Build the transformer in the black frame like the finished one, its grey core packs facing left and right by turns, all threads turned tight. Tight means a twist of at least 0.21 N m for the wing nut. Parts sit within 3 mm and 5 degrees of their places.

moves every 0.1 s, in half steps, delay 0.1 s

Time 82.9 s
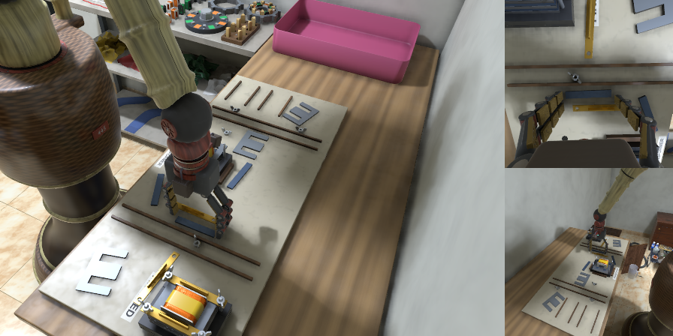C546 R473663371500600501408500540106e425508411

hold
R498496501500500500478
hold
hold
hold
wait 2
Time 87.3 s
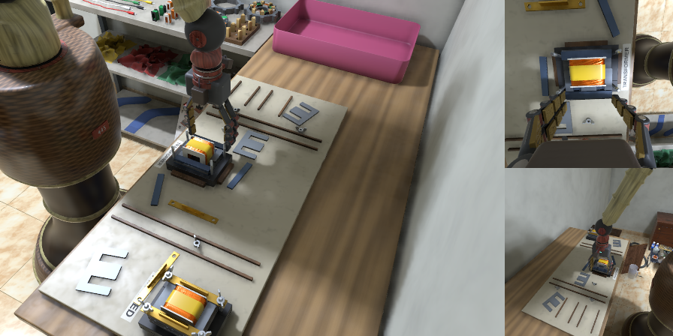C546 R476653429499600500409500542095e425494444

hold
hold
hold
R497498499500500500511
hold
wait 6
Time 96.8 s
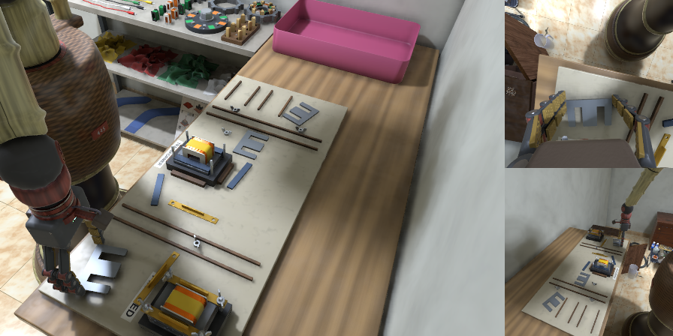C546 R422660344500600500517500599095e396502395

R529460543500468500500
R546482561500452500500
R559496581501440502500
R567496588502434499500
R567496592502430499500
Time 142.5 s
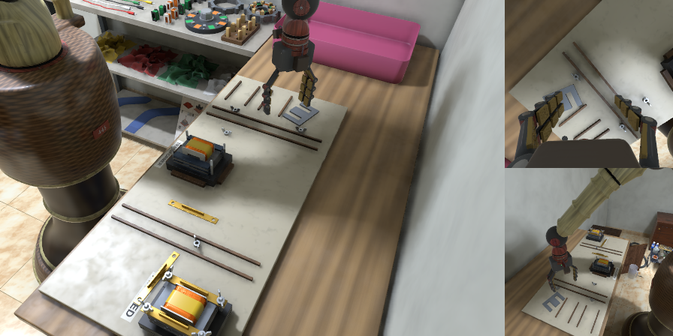C546 R527648459499600499414499450106e447508460

R554502555502458499500
R537518537501470497500
R522534521501482497500
R508536509
R501526502
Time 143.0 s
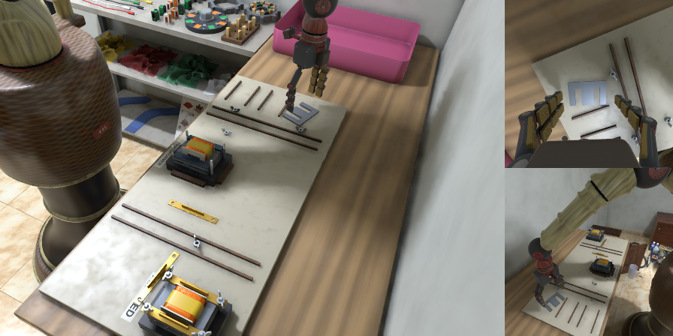C546 R539654470499600499432499427106e455518467

hold
R496500498
hold
hold
hold
hold
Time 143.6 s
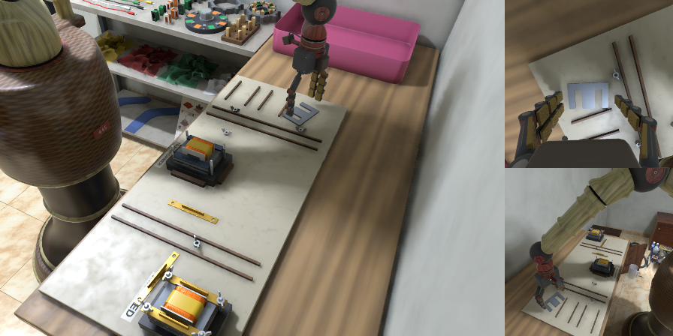C546 R539657470500600500432500427106e456521467

hold
R497502499
R500510500
R500520500
R499524498500502500500
R497518499
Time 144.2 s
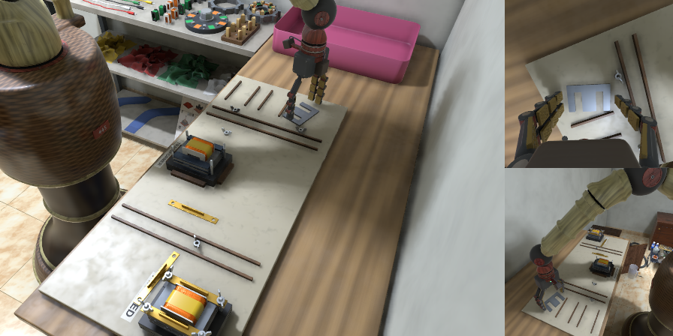C546 R539660471500600500431500427106e457523468

R497510499
hold
hold
R497496499502500499478
hold
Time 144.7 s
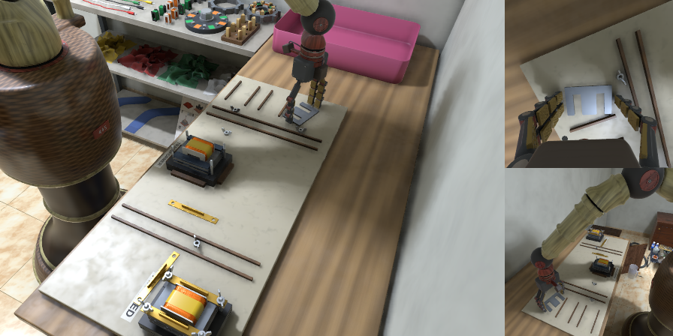C546 R539663471500600500431500428106e458525468

hold
hold
hold
hold
hold
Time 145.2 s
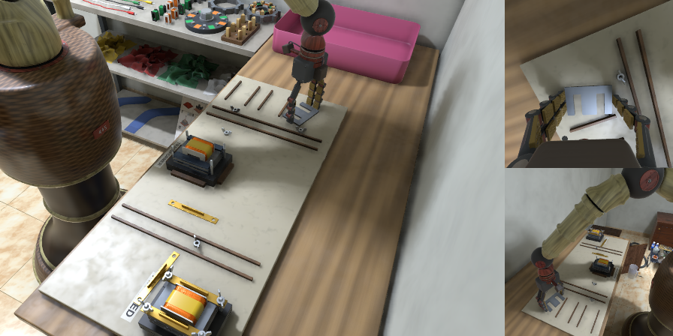C546 R539663471500600500431500428096e458525467

hold
hold
hold
R502492503
R506488508
R507492510
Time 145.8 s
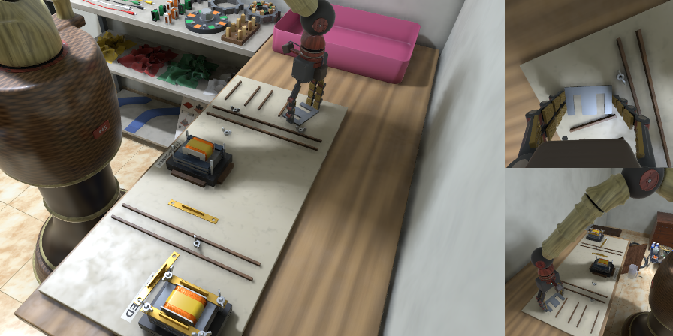C546 R539663471500600500431500428095e458525468

R505498511
hold
hold
hold
hold
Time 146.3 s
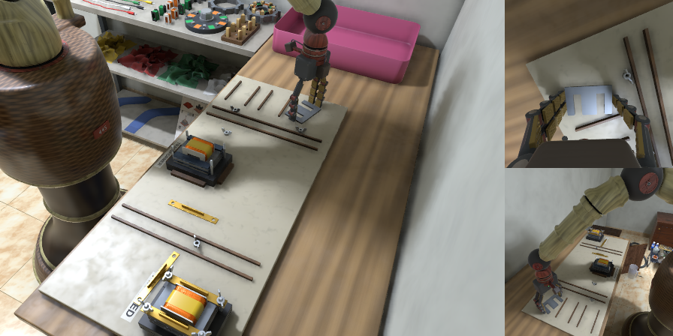C546 R541663473500600500431500428095e459526469

hold
R499496498500500500510
R497496499500500500509
hold
hold
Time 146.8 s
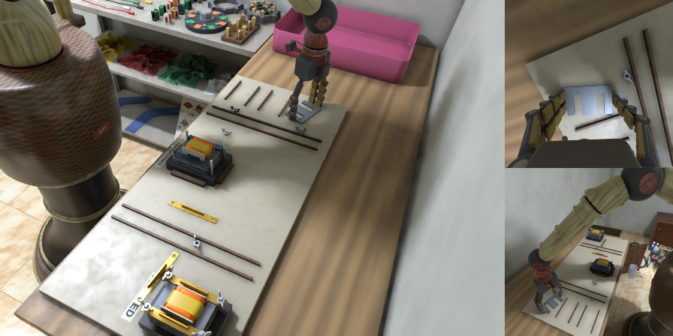C546 R541663473500600500431500428098e459527469

R497496499
hold
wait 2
R503496493
R510496486500500500503
R517494479
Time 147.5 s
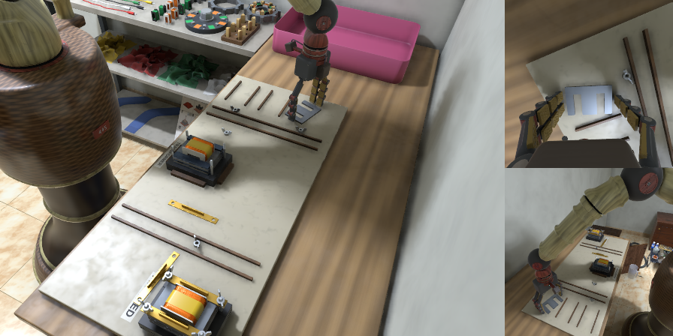C546 R542663473500600500431500428105e459527468

R520496479500498500500
R516496484
R508498490
R501496494
hold
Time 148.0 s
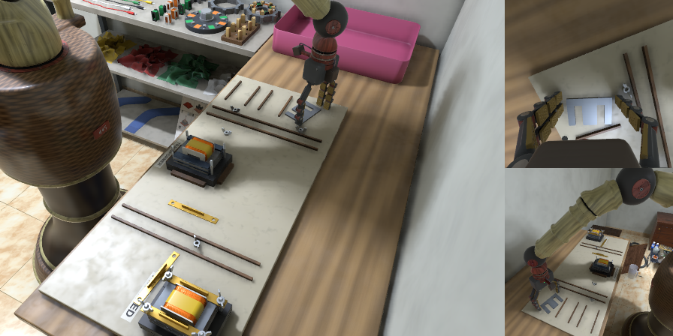C546 R546663468499600500432500427108e461530466

R499496498500500500476
R499496498
hold
hold
hold
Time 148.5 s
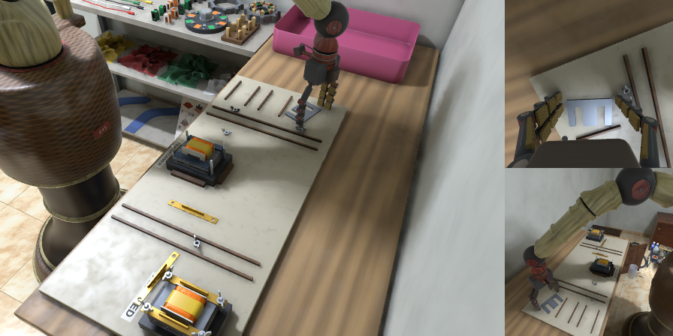C546 R547663468499600500432500427107e461531466

hold
hold
hold
hold
hold
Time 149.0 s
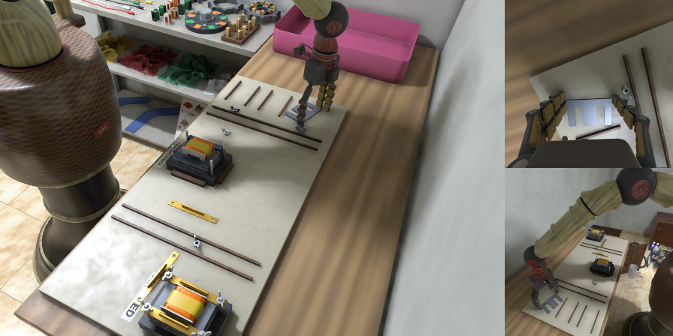C546 R546663468499600500432500427095e461531466

R497482499
R497464499
R497436499
R494414499
R487410492500504500500
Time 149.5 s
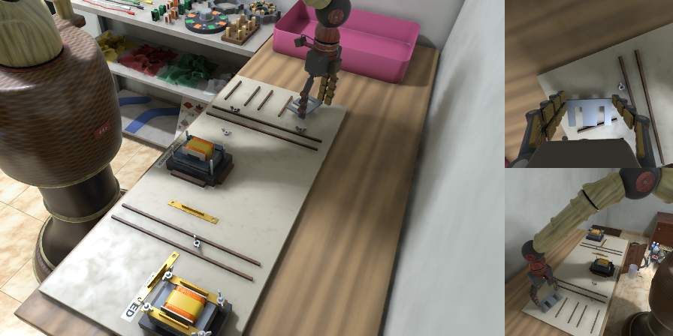C546 R546654468500600500432500427095e460526466

R479422483500508500500
R462450468501514502500
R447472454501522502500
R431488441500528500500
R422492432500530500500
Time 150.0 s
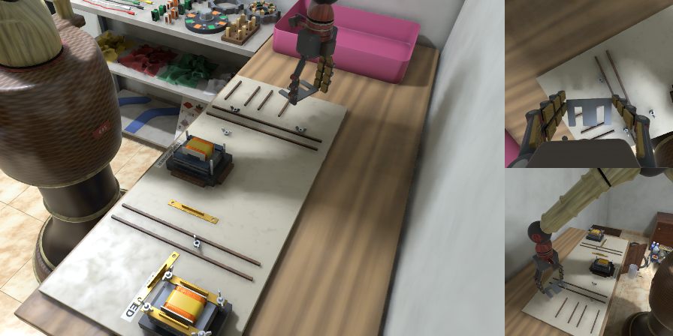C546 R537641460500600500422500437095e451512463

R414494430501532502500
R416496429499534503500
R417496428499534503500
R416496429499532503500
R416494429498532501500
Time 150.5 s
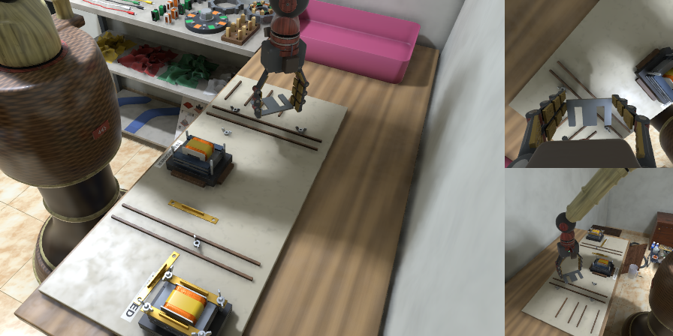C546 R516640441500600501407501464095e439500453

R416496429498532501500
R416496429500532500500
R419496430501534502500
R419496430499534503500
R417496428499532503500
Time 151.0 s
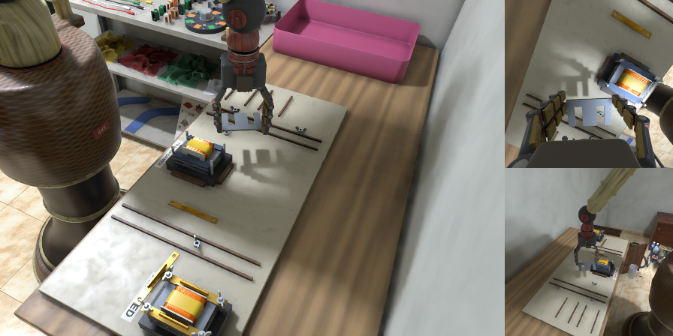C546 R493640422501600501400501494095e427493444

R417496428498532501500
R416496429500532500500
R416496429500532500500
R419496430498532501500
R425500435499530503500
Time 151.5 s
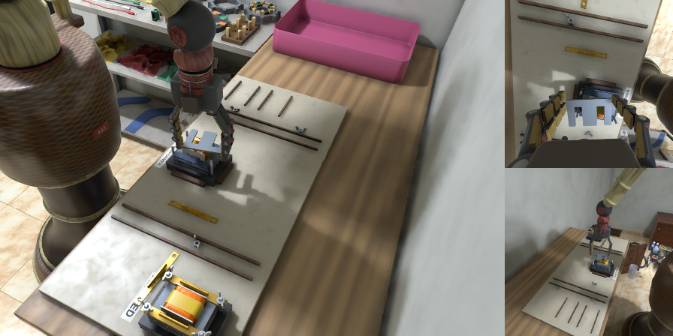C546 R471640403501600501403501524095e416488435

R436508444499526503500
R453526459498518501500
R469542475498512501500
R485540488
R495526496
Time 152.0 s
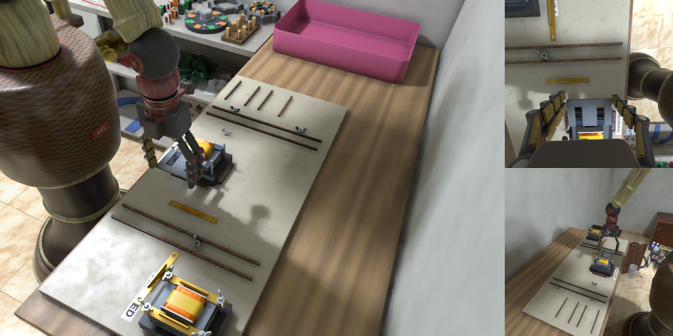C546 R458647392500600500409500542095e411490427

R498510501
hold
hold
hold
hold
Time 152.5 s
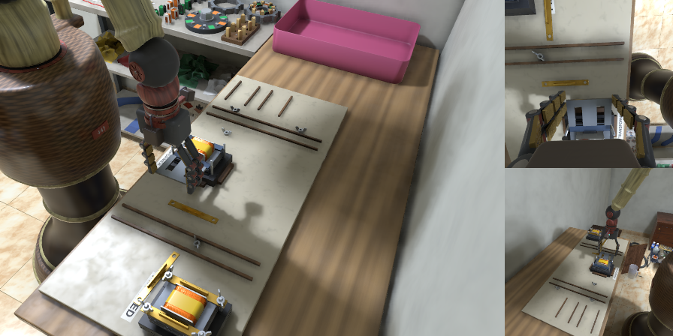C546 R458650392500600500409500542095e413492425

R500496500
hold
R501496502
hold
hold
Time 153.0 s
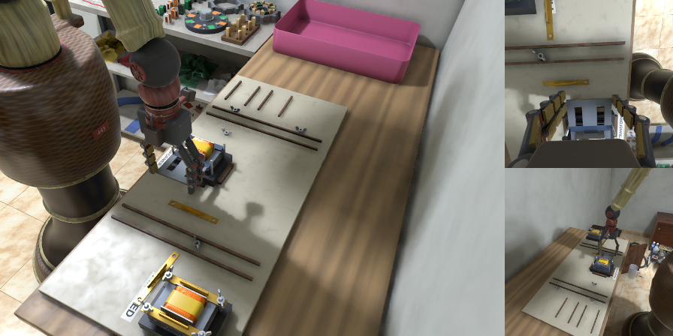C546 R459650392500600500409500542095e413492425

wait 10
R496496501
hold
hold
hold
R501496509
R504496517
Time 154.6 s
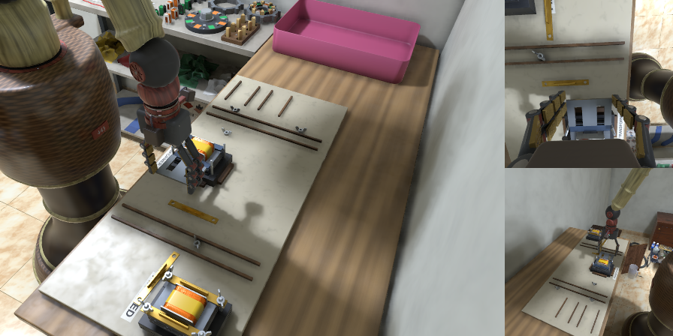C546 R458650392500600500409500542095e413492425

R507498522
R507498522
R507498522502500499500
R507496522
R510496525
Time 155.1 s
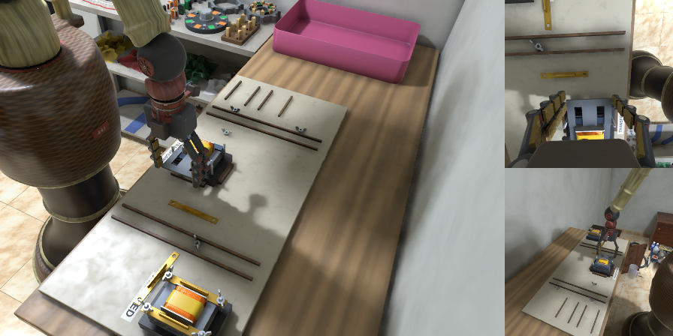C546 R461650397500600500409500542095e415492427

R511496527
R508498523
R505498518
R501498509
R499496503
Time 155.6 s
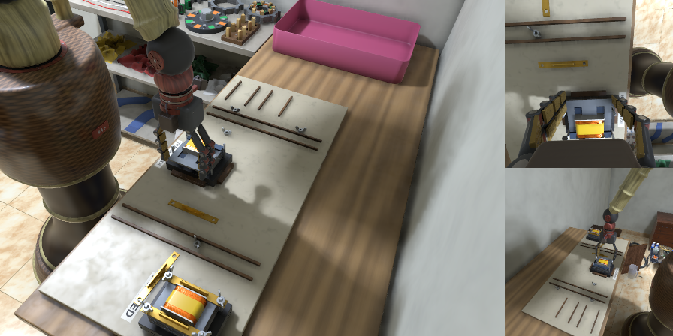C546 R463651403500600500409500542095e416492431

hold
R497496499
hold
hold
R497498499500500500510
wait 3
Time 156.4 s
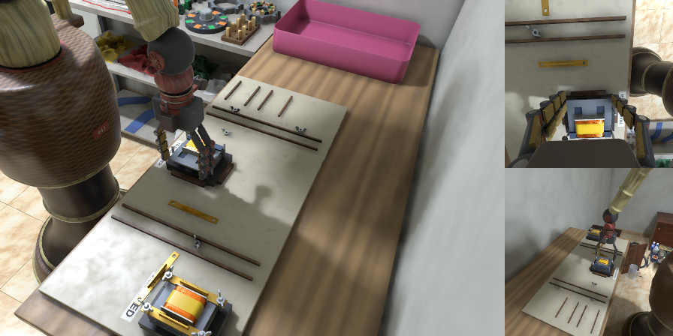C546 R463651403500600500409500542095e416492431

hold
R498496501
hold
hold
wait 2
R493502490
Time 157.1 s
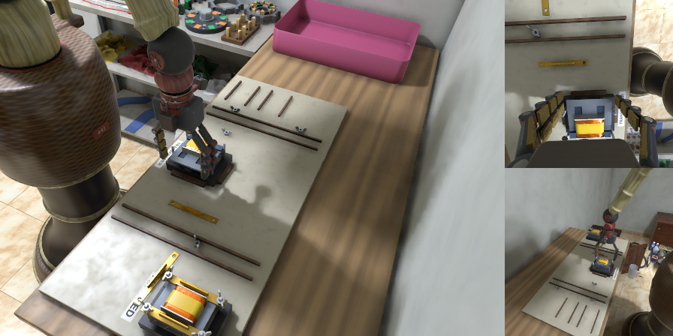C546 R463651403500600500409500542105e416492431

R492506481
R503506479
R519502478
R539498476
R551496475
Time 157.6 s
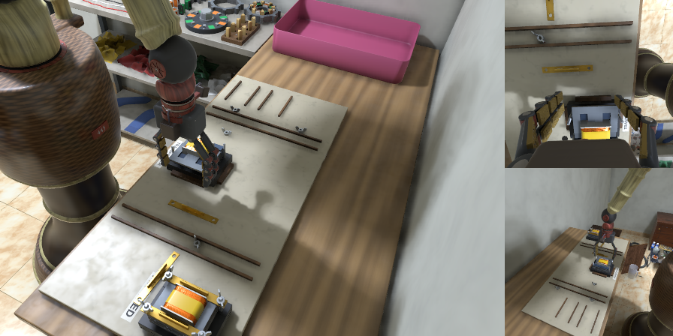C546 R466652398500600501409500542106e418494428

R550496481
R539496493
R524496508
R515494519
R507496522
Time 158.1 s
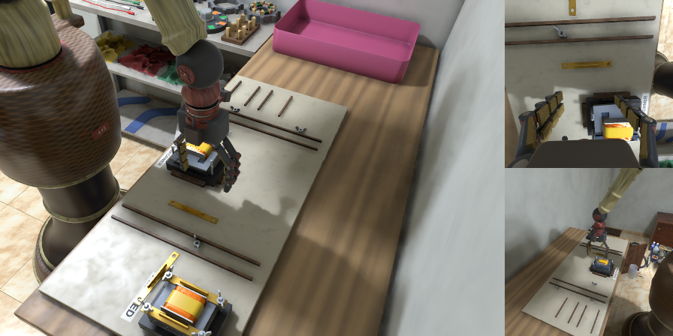C546 R477652396500600500409499542106e423498427

R506498515
R502498506
hold
Re514496495
hold
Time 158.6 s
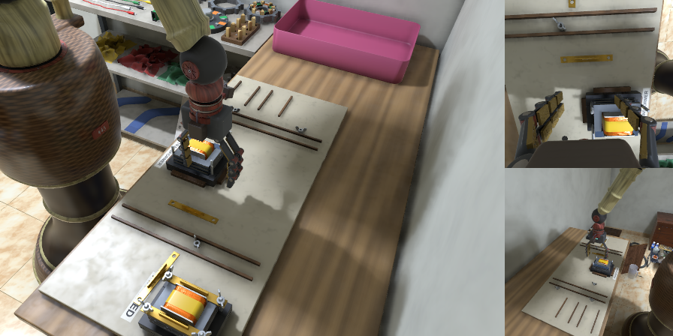C546 R478652399500600500409500542105e424498428

hold
hold
R495490496
R494482492
R493474490
R491470487500500500525
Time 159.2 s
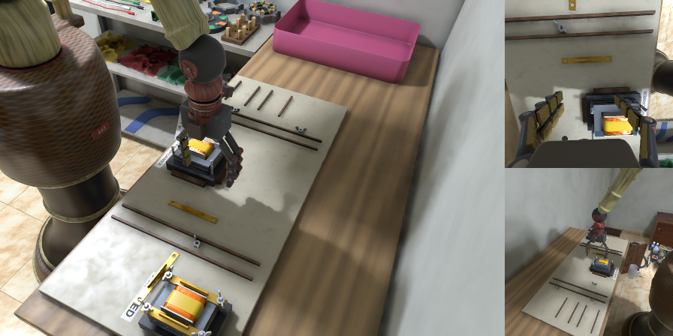C546 R478651398500600500409500542106e424496428

R485476474
R481488457
R472496441
R471500435
R474510443
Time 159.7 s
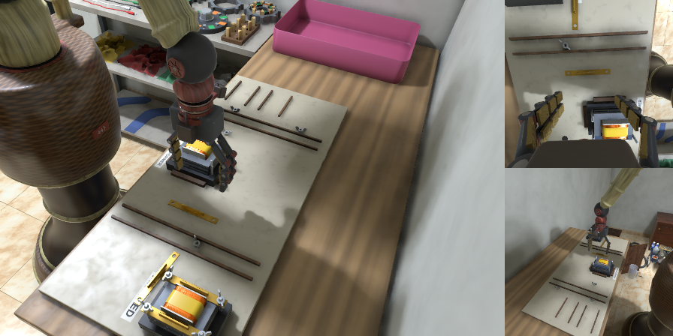C546 R473647389500600500409500542108e420494424

R478522457
R487536477
R494544492
R497538499
R498522501
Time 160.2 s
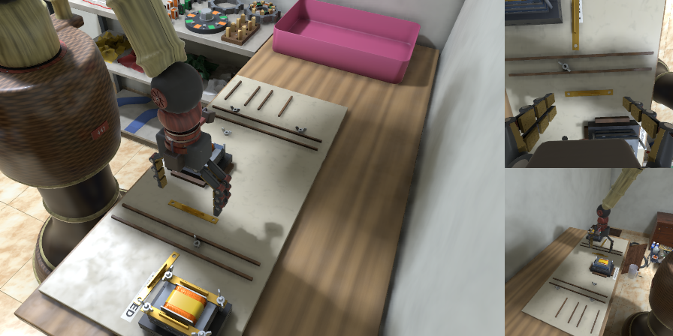C546 R469654379500600501409500542130e421500416

R499508503
hold
hold
hold
hold
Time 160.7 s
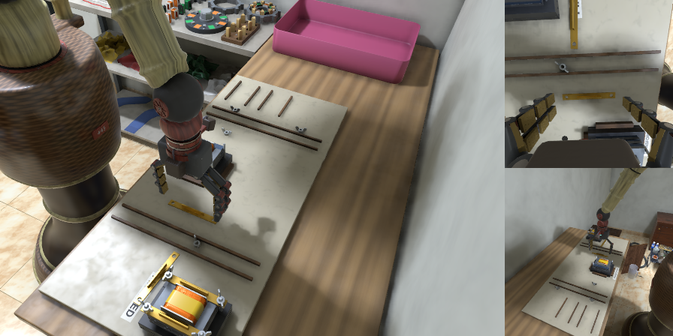C546 R469658379500600500409500542130e422502416

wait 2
R498506501
R498518501
R498528501
R498530501
R497526502
R498516501
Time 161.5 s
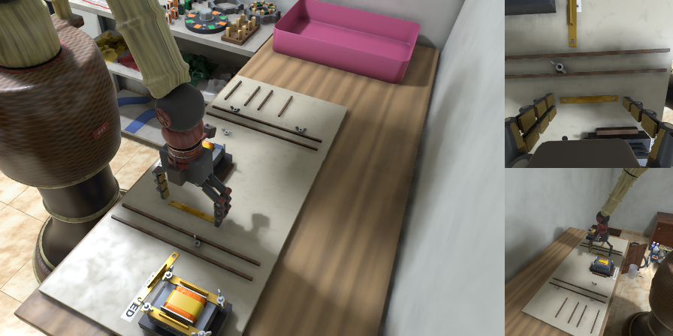C546 R469664379500600501409500542130e424506414

R498506501
hold
hold
R498496501500500500481
hold
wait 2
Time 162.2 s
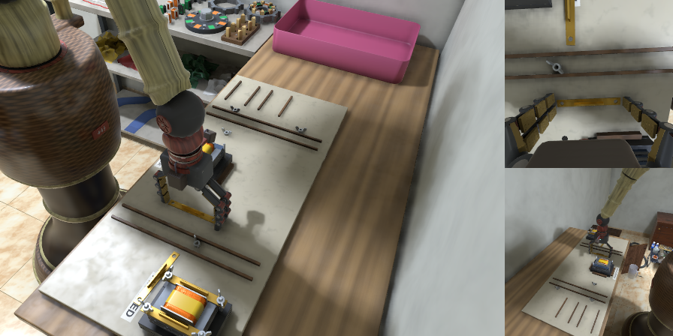C546 R469666379500600500409500542130e425508413

hold
hold
hold
hold
hold
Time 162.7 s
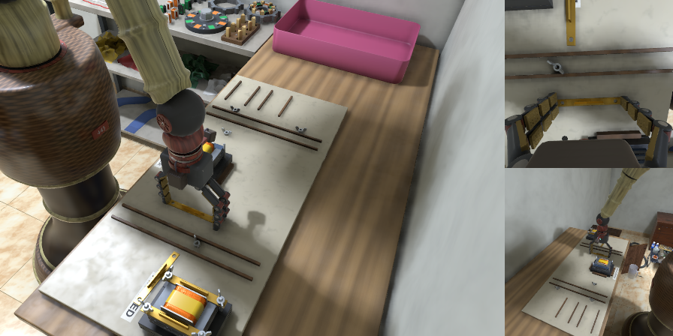C546 R469666379500600500409500542123e425508413

hold
R498490501
R498472501
R498444501
R498424504
R497422509
